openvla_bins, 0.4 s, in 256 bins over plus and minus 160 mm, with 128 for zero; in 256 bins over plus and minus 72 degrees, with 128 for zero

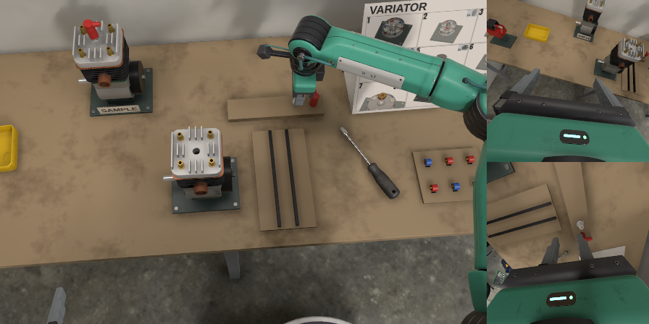R 134 -167 1111, 0 37 93, 2 -93 37, 36. L -348 224 720, -15 -47 87, 98 -18 7, 110. Base. Camera 1113, -1 -37 -93

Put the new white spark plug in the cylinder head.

134 118 161 128 125 119 84 128 128 128 128 128 128 255 128 128 128
